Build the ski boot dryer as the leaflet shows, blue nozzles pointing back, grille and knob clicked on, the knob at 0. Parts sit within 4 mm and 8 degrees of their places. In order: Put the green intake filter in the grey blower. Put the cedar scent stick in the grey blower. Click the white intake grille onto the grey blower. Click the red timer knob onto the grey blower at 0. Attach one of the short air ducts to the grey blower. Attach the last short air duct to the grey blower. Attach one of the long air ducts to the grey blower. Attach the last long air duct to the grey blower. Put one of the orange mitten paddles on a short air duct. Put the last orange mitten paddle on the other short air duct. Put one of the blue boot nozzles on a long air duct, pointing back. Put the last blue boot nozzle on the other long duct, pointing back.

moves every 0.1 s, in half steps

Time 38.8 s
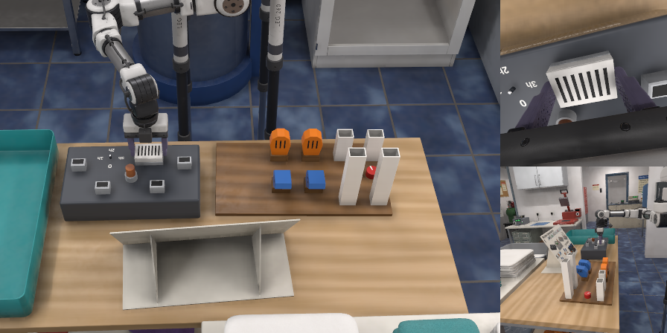C549 R441858570500600499600500507073e405808653

hold
hold
R500512500
R500504500
R500500500
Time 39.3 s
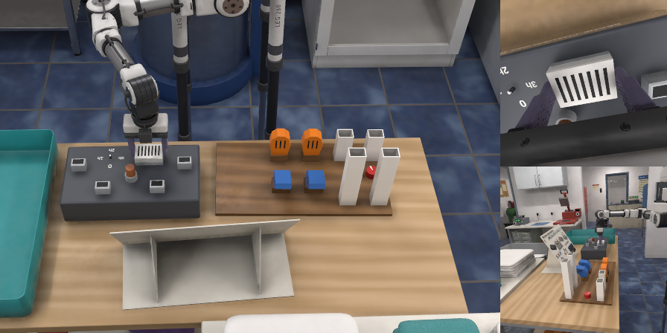C549 R441858570500600500600500507073e405808653

R500496500
R500494500
hold
hold
R500498500500498500517
R500500500
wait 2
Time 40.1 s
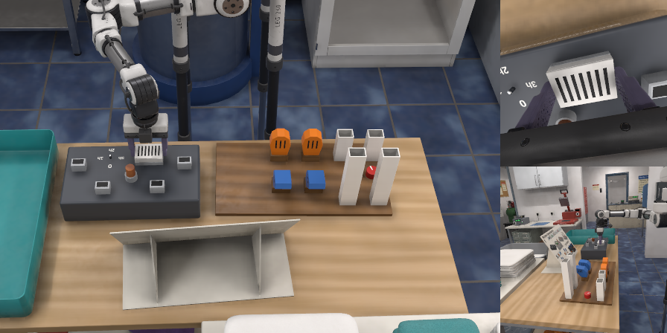C549 R441858570500600499600500507075e405808653

hold
hold
hold
hold
R500478500
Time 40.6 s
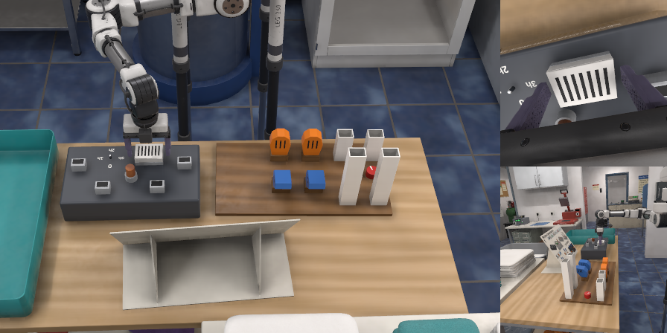C549 R441858570500600500600500508090e405808653

R503458501
R506448501
R510456501502502499466
R514470500
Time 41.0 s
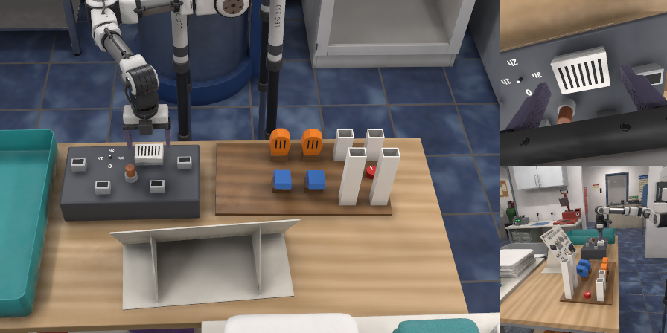C549 R442849570500600500600500507090e405804652

R523484499
R550496500e505490482
R580502502500502500500e511490466
R602508504e514498457
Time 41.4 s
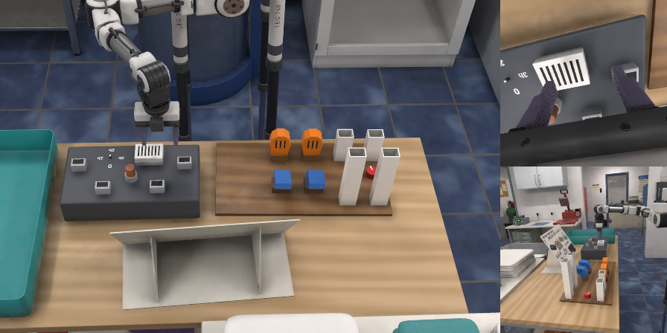C549 R451847570500600500600500506064e406802648

R610512503500502500500e521502445
R612514502500502500500e523504441
R615514503500504500500e529504435
R615514503499504498500e537504430
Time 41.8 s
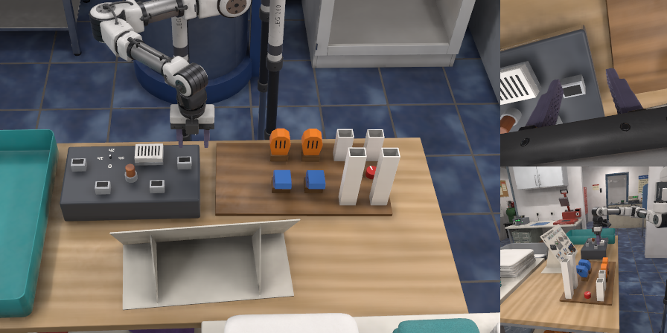C549 R474850571499600500600501504056e411802635

R613516504e543500428
R612516502500502500500
R613516504500502500500
R613514504499504498500
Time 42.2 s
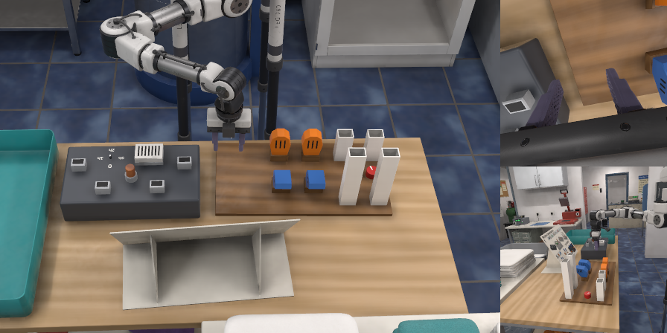C549 R497853572499600500600501502056e421803620

R613516504e563506429
R612516502e570502429
R612518502502502499500e579502431
R613518504502504499500e582506436
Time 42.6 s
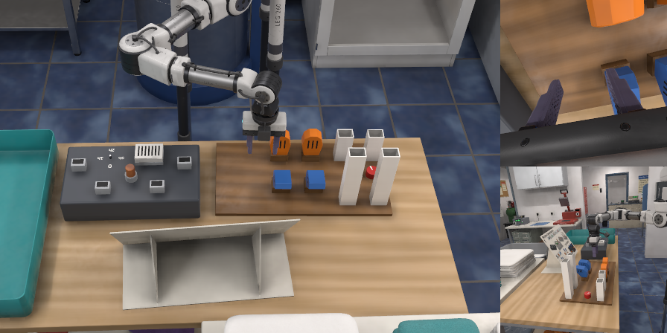C549 R520856573500600500600500500056e436803606

R613516504e587506439
R613516504499502498500e590504444
R612516502499502498500
R612516502499504498500
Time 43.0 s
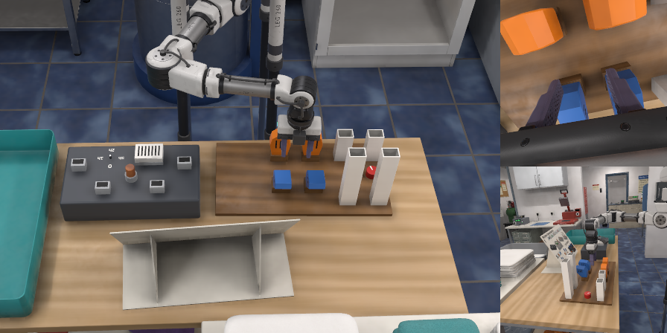C549 R543860574500600500600500498056e455804594

R612516505
R612518505498502501500e606502468
R612518502498502501500
R612516502500504500500
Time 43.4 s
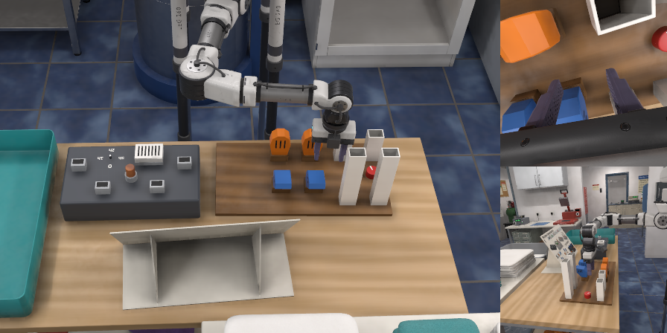C549 R566863574499600500600501496056e476806587

R612514502e606506489
R609516504499502498500e608504495
R603518503497502499500e598502502
R576522502499502498500
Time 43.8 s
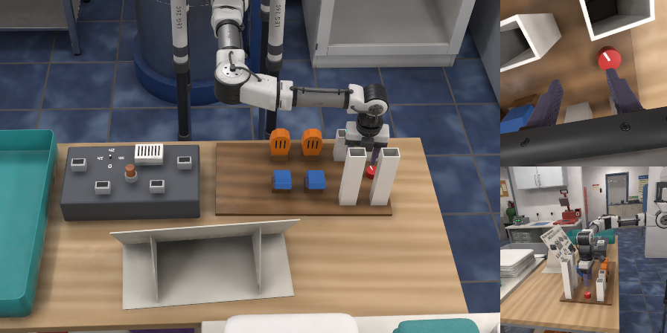C549 R588866575499600500600501494056e498807586

R548518499
R524516501
R516514502
hold
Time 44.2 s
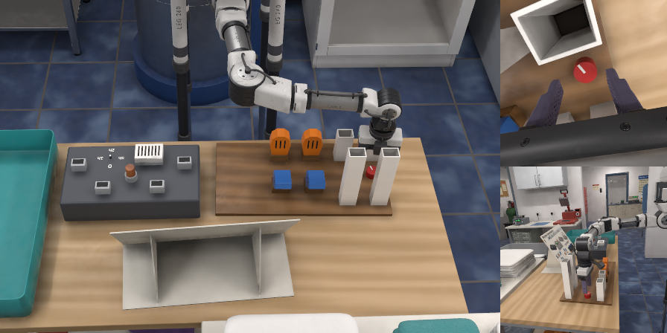C549 R595870576500600500600500493056e505809587

hold
hold
R500512500
R502526499
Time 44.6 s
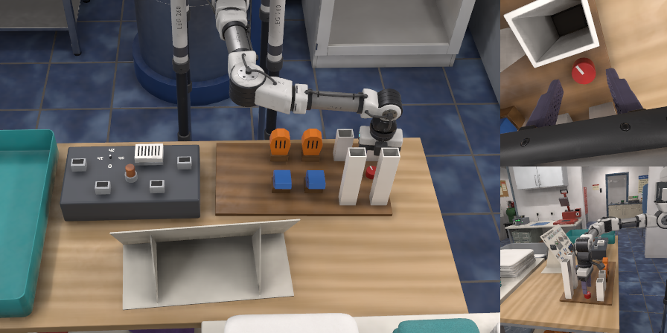C549 R595871576500600500600500493056e505810587

R500536500500498500500
R500538500
R500532500
R500522500
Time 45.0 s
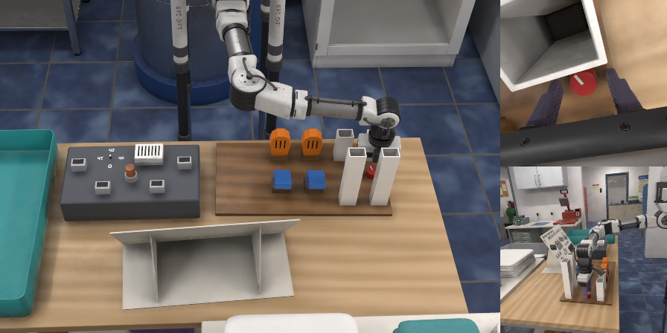C549 R595878575500600500600500494056e506814588

R500510500
R500504500
hold
R500500500500500500460
R500500500500500500460
R500500500500500500460
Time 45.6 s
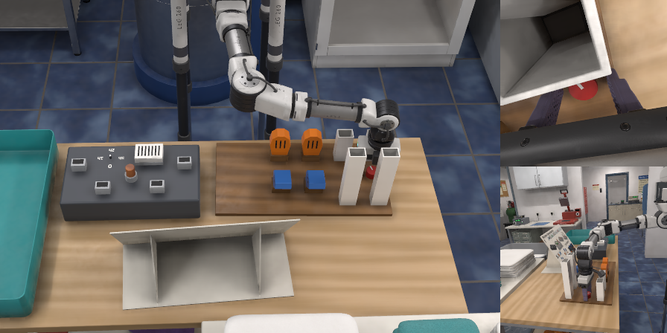C549 R596879576500600500600500494056e506815588

hold
hold
R500500500500500500460
R500500500500500500490
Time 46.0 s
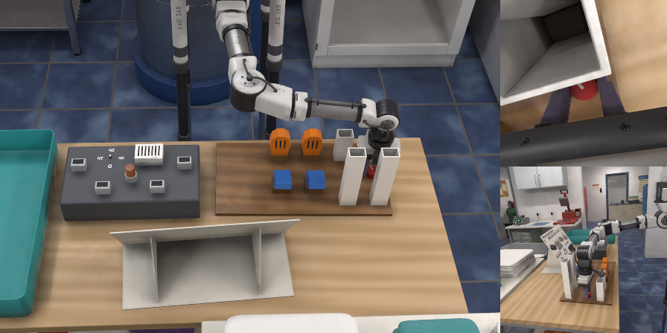C549 R596879576500600500600500494032e506815588

R500500500500500500490
R500500500500500500490
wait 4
R497478499e501478497
R494456499e495470496
R487444499500494500500
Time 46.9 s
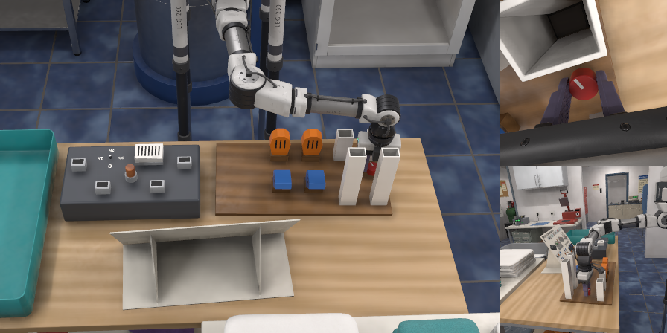C549 R595874575500600500600500495032e505811587

R476450499500488500500
R448448498501476502500
R424444498501466502500
R406442496500458500500e406468496
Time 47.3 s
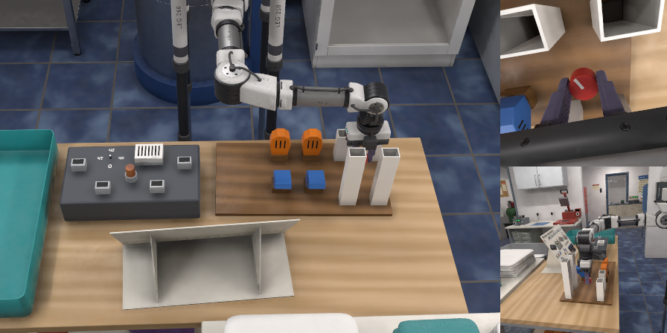C549 R583863575500600500599500513032e496807586

R400444497500456500500e401466503
R395448498501454502500e400474509
R392454497501452502500e402482515
R388468495501450502500e395490522
